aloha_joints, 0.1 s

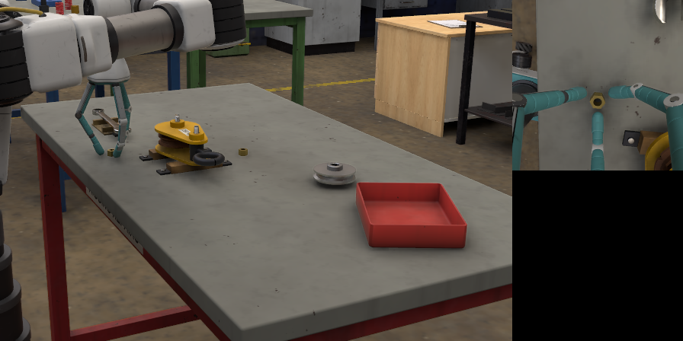R joints 102 -18 -93 88 -85 86 -59, 286 278 13, 0 0 -100, 96 -26 0, 31, tips 0 -22 199, 19 11 199, -18 11 199. Torso joints 261. Base. Camera 35 -1388 516, 31 90 -31, 95 -32 1
[1.773, -0.309, -1.619, 1.537, -1.488, 1.503, -1.034, 0.18, 0.000, -0.022, 0.199, 0.019, 0.011, 0.199, -0.018, 0.011, 0.199, 0.261, 0.000, 0.000, 0.000]

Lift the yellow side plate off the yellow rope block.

[1.776, -0.310, -1.615, 1.534, -1.484, 1.507, -1.040, 0.18, 0.000, -0.023, 0.199, 0.020, 0.012, 0.199, -0.019, 0.011, 0.199, 0.261, 0.000, 0.000, 0.000]
